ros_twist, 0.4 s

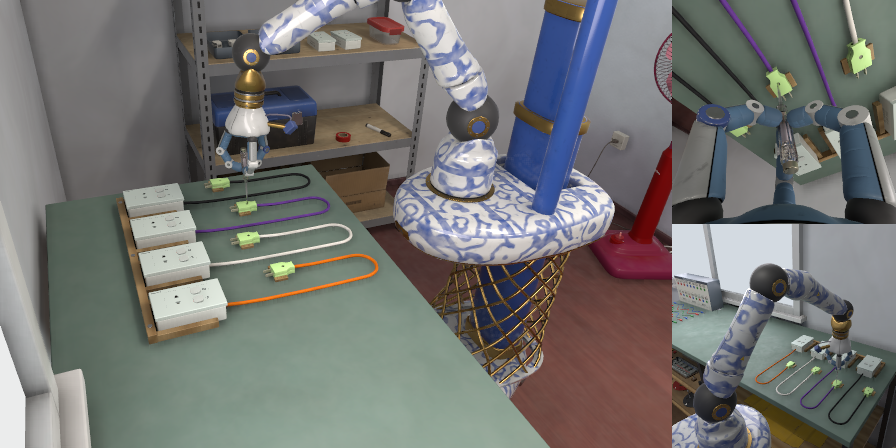R 539 -117 96, 9 5 -99, 88 47 11, 8, tips 0 -11 132, 9 7 132, -11 7 131. Base. Camera 831 964 686, -36 -76 -54, -92 40 5

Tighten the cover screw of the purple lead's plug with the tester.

twist: {linear: {x: 0.009, y: -0.009, z: 0.019}, angular: {x: 0.00, y: 0.01, z: 1.22}}
gripper: {position: 0.000}
thumb: {thumb_x: 0.000, thumb_y: 0.000, thumb_z: -0.002}
index: {index_x: 0.000, index_y: 0.000, index_z: 0.000}
middle: {middle_x: 0.001, middle_y: 0.001, middle_z: -0.002}
cmd_vel: {linear: {x: 0.000, y: 0.000}, angular: {z: 0.000}}
